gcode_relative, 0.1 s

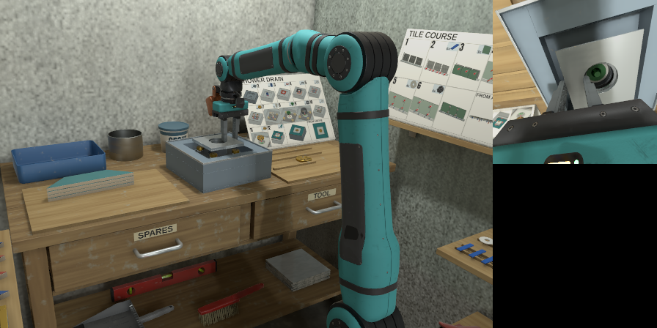R 721 -16 117, 0 0 -100, -5 100 0, 31. Camera -466 682 517, 79 -51 -34, -53 -85 3

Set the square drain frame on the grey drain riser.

G91 G1 X-0.5 Y-0.6 Z-3.0 A0.0 B0.0 C0.0 S21.7
